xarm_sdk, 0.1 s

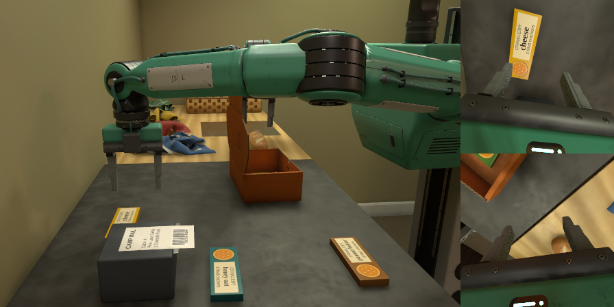R 422 -219 140, 0 1 -100, 79 -61 -1, 76. L 765 165 100, 0 0 -100, -100 3 0, 75. Base. Camera 702 932 382, -16 -95 -28, -99 17 0
right.set_servo_cartesian([421.9, -218.7, 140.1, -179.6, -0.1, 52.6])
right.set_gripper_position(588)
left.set_servo_cartesian([764.9, 165.4, 99.9, 179.9, 0.0, -91.5])
left.set_gripper_position(579)
base.move(0.0, 0.0, 0.0)

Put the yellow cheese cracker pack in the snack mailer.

right.set_servo_cartesian([421.9, -218.7, 140.0, -179.6, -0.1, 52.6])
left.set_servo_cartesian([793.4, 151.5, 73.7, 180.5, 0.0, -91.5])
base.move(-0.1, -0.1, 0.0)
